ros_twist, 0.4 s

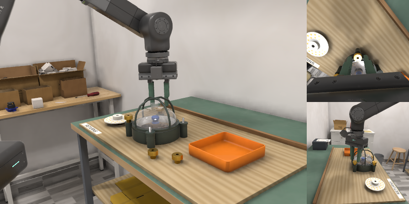R 559 222 89, 0 0 -100, 100 -6 0, 31. Camera 616 -608 298, -9 97 -24, 100 8 -5

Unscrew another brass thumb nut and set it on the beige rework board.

twist: {linear: {x: -0.002, y: 0.001, z: 0.006}, angular: {x: -0.01, y: 0.00, z: -2.21}}
gripper: {position: 0.031}
